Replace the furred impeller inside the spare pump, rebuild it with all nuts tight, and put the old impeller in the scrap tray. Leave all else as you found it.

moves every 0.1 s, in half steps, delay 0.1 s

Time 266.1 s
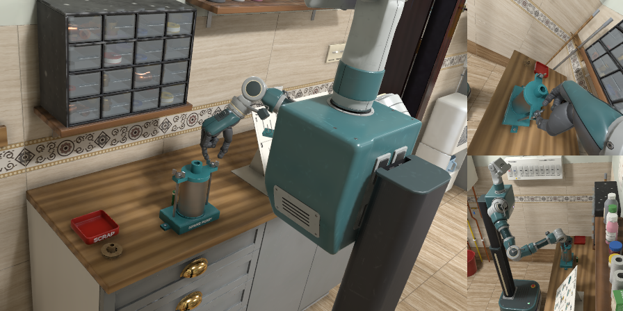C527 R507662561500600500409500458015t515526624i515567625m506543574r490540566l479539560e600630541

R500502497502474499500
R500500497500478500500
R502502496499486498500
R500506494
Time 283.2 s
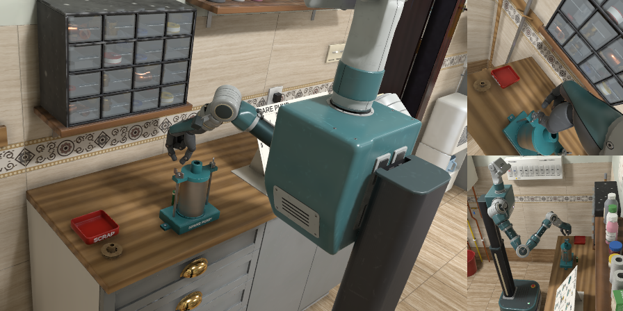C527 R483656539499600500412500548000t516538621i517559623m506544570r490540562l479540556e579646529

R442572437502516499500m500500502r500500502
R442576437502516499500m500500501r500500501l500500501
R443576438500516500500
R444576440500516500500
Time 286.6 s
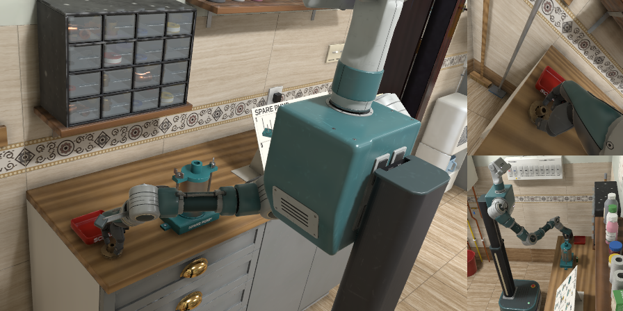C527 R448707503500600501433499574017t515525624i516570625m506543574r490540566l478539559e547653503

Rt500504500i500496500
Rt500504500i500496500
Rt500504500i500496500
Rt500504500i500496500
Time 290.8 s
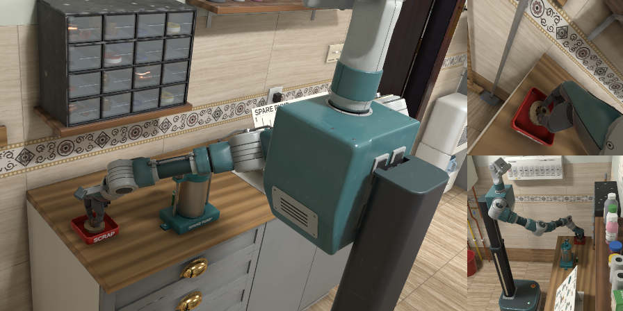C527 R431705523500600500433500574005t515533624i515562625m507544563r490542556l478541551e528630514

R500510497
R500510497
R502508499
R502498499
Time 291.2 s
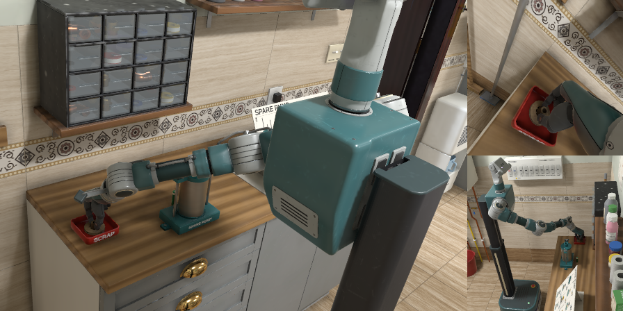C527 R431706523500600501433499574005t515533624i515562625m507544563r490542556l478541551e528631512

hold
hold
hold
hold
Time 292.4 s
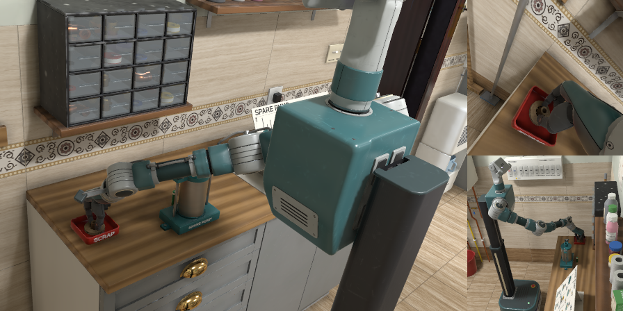C527 R431706523500600501433500574009t515530624i515565626m507544563r490541556l478541551e528631512

Rt501492500m500499507r500500504l500499503
Rt501492500m500498508r500499504l501497504
Rt501497500m499499507l501499505
R502490496t500501500m499500504r500500506
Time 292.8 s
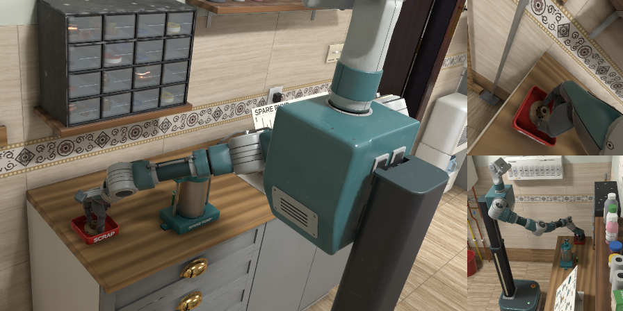C527 R431706523500600501433500574020t515522624i515570626m507543571r490540560l479539555e528631512

R502472496r500500505l500500503
R503446497m500501502r500501503l500500502
R508422494r500500501e511474541
R520412478t500494500i500505500r500500501e516470550
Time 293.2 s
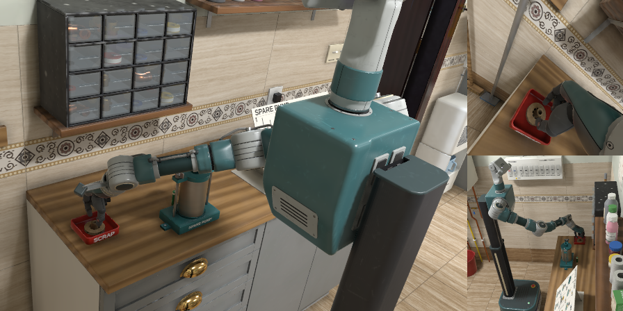C527 R431699523500600501433499574019t515523624i515571626m506543574r490541565l478539559e529630515

R539418457t500489500i500511500e526478549
R558432438t500484500i500515500e531492540
R566442426t500485500i500515500e531498531
R569448424e526502522
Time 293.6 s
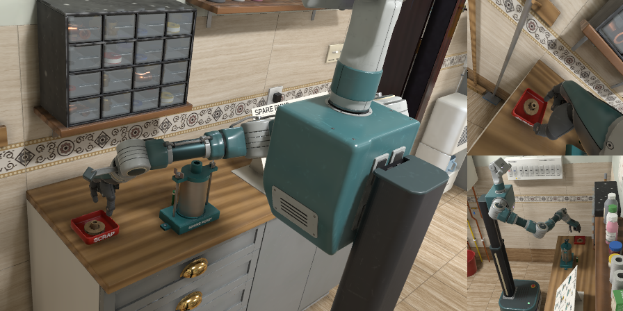C527 R439684514499600501433499574038t515510624i515584626m506544574r490540566l478539559e534626525

R569450421e520504515
R569450421499502498500e513504510
R569450421e507502505
R568452425e503502500
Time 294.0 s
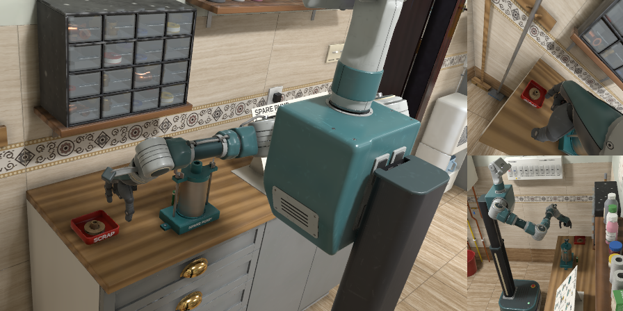C527 R453673499499600501433499574049t515503624i515591626m506544574r490540566l478539559e539626529

R565454428e498504494
R555462435e494504492
R541470450
R525482468
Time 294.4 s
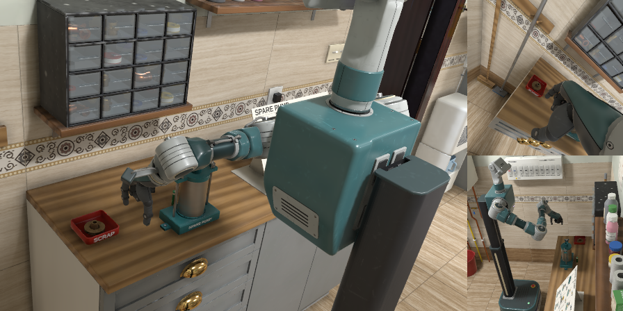C527 R465664486499600501433499574049t515503624i515591626m506544574r490540566l478539559e539627528

R513492484
hold
R500500497
hold
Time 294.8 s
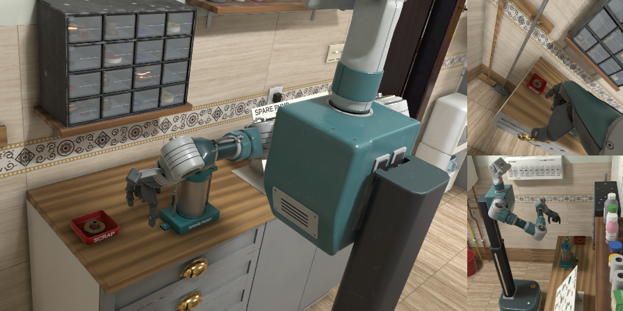C527 R467663483500600501433499574049t515503624i515591626m506544574r490540566l478539559e538627527

hold
hold
hold
hold
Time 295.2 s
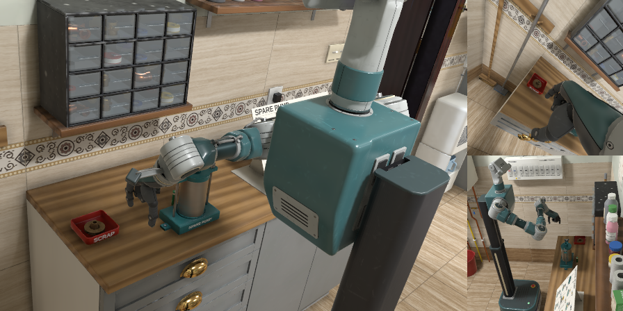C527 R467663483500600501433500574049t515503624i515591626m506544574r490540566l478539559e538627527

hold
hold
hold
hold
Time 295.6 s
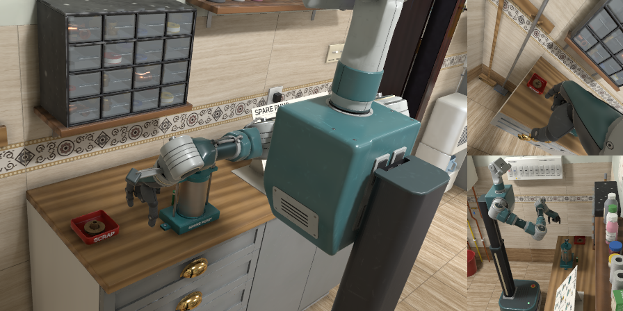C527 R467663483500600500433500574049t515503624i515591626m506544574r490540566l478539559e538627527

done
